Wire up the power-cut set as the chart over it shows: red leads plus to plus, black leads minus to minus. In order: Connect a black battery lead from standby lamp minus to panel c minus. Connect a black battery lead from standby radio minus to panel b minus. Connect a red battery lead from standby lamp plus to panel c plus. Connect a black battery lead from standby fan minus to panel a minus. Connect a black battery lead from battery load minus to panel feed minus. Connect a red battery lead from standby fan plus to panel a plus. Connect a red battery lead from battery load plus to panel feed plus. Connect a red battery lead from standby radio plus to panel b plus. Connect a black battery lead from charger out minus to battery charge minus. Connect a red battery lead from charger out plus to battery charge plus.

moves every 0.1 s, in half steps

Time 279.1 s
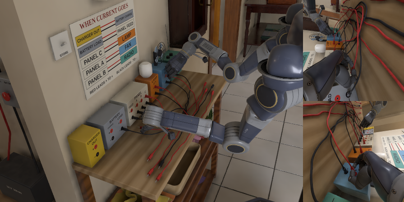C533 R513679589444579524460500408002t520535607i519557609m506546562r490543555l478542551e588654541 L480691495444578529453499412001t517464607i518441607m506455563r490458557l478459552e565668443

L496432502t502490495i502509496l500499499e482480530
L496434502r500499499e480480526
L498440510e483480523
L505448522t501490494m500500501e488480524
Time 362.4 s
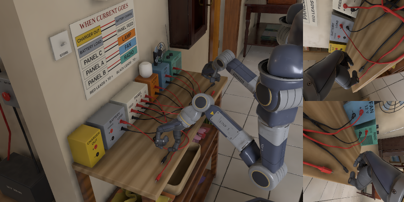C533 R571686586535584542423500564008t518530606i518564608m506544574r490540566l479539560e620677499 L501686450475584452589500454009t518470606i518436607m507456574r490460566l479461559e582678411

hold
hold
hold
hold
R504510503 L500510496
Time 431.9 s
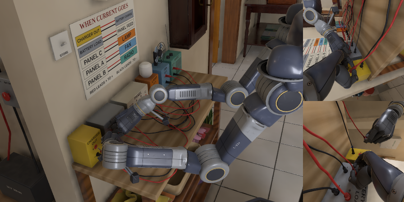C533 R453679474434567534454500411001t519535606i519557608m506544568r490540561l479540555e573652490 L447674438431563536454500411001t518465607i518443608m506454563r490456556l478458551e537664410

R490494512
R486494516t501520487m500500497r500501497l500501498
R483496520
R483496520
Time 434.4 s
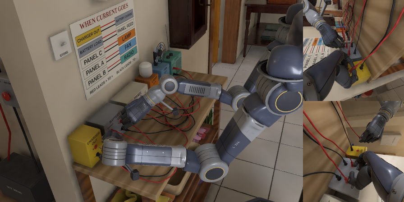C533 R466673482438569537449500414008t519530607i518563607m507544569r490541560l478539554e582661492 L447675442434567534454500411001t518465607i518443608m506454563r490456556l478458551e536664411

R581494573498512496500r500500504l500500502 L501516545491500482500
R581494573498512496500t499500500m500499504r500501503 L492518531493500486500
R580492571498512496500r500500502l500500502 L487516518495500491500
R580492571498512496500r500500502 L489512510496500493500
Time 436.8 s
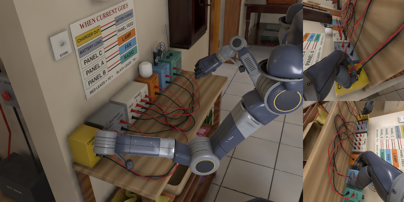C533 R549666557462577552419500442008t518530607i518564607m507543574r490540566l479539560e617677503 L444681449443577529454500411001t518465607i518443608m506454563r490456556l478458551e531660413

hold
hold
L498502501499502498500
L494506501497504495500
L494506501496504493500
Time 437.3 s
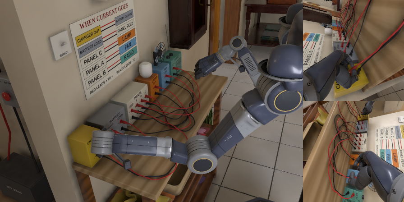C533 R549666556462577552419500442008t518530607i518564607m507543574r490540566l479539560e617677503 L443682450446579529452500412001t518465607i518443608m506454563r490456556l478458551e529658413

L494506501497502495500
L495504503
L494500505
L496500509500502500500
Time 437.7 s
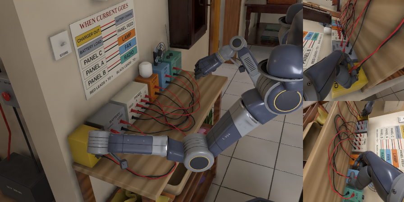C533 R549666556462577552419500442008t518530607i518564607m507543574r490540566l479539560e617677503 L442683451447580529452500412001t518465607i518443608m506454563r490456556l478458551e527656413

L497502508
L498500505500500500500
hold
L500490500502500504500
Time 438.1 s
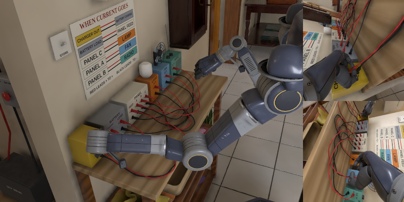C533 R549666556462577552419500442008t518530607i518564607m507543574r490540566l479539560e617677503 L441683451448580529451500413001t518465607i518443608m506454563r490456556l478458551e526655414

L502484499503500505500
L500480500504500507500t500490495i502511493
L498480501504500507500t501487494i503513492
L497484499t500485492i503515490
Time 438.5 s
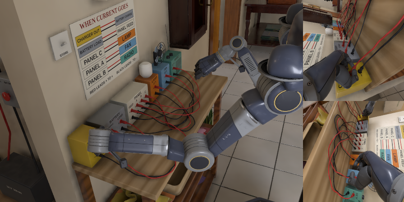C533 R549666556462577552419500442008t518530607i518564607m507543574r490540566l479539560e617677503 L441680451444577531451500413002t519466607i518443608m506454563r490456556l478458551e527656414

L496488500t501483490i504516489
Lt501481488i504518487
Lt501479487i504519486
hold
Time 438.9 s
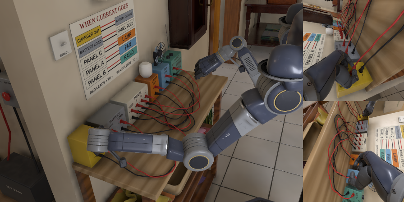C533 R549666557462577552419500442008t518530607i518564607m507543574r490540566l479539560e617677503 L441680452445577531451500413002t519466607i519443608m506454563r490456556l478458551e526656414

hold
L498496501506500511500
L497496504509500518500
L496494505513500520500
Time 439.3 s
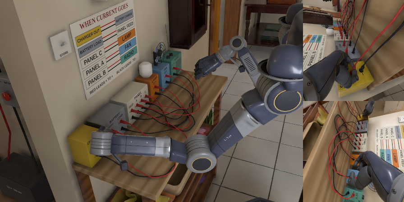C533 R549666556462577552419500442008t518530607i518564607m507543574r490540566l479539560e617677503 L440680452439571534451500413002t519466607i519443608m506454563r490456556l478458551e528658414

L493492504513500520500
L488492506507498514500
L484494508
R500500500 L484494508
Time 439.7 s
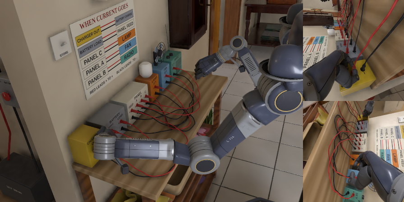C533 R549665556462577552419500442008t518530607i518564607m507543574r490540566l479539560e617677503 L439679453434565537451500413002t521466607i519444607m506454563r490456556l478458551e530659414

L484494508
L486496507
L488494506
hold
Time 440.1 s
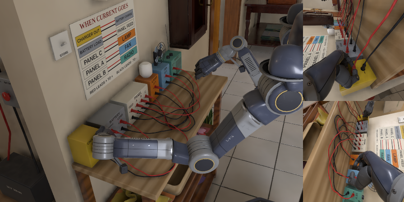C533 R549665556462577552419500441008t518530607i518564607m507543574r490540566l479539560e617677503 L438679453434566537451500413002t521466607i519444607m506454563r490456556l478458551e530659414

hold
L491496505t500478486i504518488
L493496504
L495496503
L495496503501500502500
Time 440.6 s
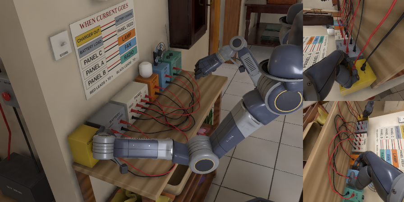C533 R549666556462577552419500442008t518530607i518564607m507543574r490540566l479539560e617677503 L438679453434565537451500413002t521466607i519444607m506454563r490456556l478458551e530659414

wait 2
Lt499488494i502510495
L496496502t499500500i500501500
L499498503t500502500i500499500
L503498501t500503500i499497500
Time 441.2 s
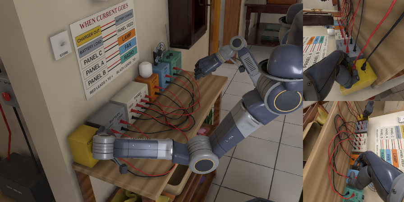C533 R549666556463577552419500442008t518530607i518564607m507543574r490540566l479539560e617677503 L438679453434565537451500413004t521468607i519443607m506454563r490456556l478458551e530659414

L508494498t500504501i499496500
L513488495
L525476491500498500500t500502500i500498500
L540468486499494498500t499499499i500497500m500501505r500500503l500501501
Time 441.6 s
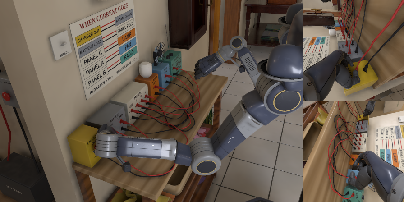C533 R549666556462577552419500442008t518530607i518564607m507543574r490540566l479539560e617677503 L442675452433565536452500412009t521471607i518439607m506454563r490456556l478458551e532661414

L565470486500486496500t498499499m500502507r500502506l501502505
L587476488498478492500t497499499i499498501m500502507r500501504l500501504
L596480490497472490500m500500506r500502505l501502504
L597480492497472490500m500500504r500502503l501502503
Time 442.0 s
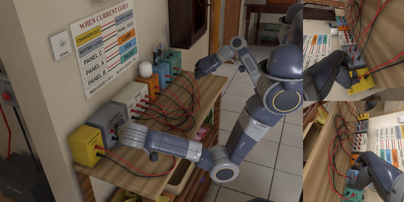C533 R549666556462577552419500442008t518530607i518564607m507543574r490540566l479539560e617677503 L460670449432569524468501405008t518470606i518436608m506456572r490459562l478461556e546670414

L596482490497472490500t499500500r500502503l501501503
L595482488497472490500m500500502r500500502
L595482488496472488500r500500502
L592482490499474489500l500500501
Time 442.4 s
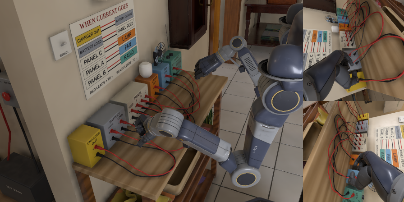C533 R549666556462577552419500442008t518530607i518564607m507543574r490540566l479539560e617677503 L481667446434574508489500401008t518470606i518436608m506456574r490460565l479461558e563676414

L573486493498478492500l500500501
L549490495499484494500
L525494496
hold
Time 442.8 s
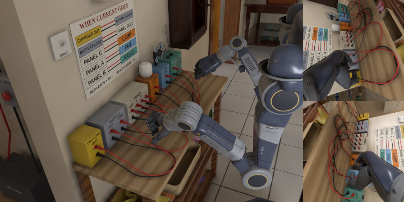C533 R549666556462577552419500442008t518530607i518564607m507543574r490540566l479539560e617677503 L490665445436577501498500400008t518470606i518436608m506456574r490460566l479461559e572678412

hold
hold
hold
hold
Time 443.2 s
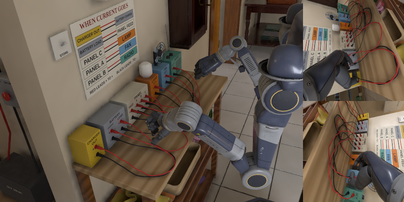C533 R549666556462577552419500442008t518530607i518564607m507543574r490540566l479539560e617677503 L490665445436577501498500400008t518470606i518436608m506456574r490460566l479461559e571678412

L502500499
hold
hold
hold
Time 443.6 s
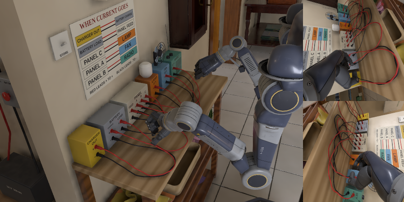C533 R549666556462577552419500442008t518530607i518564607m507543574r490540566l479539560e617677503 L490665445436577501498500400008t518470606i518436608m506456574r490460566l479461559e572678412

done
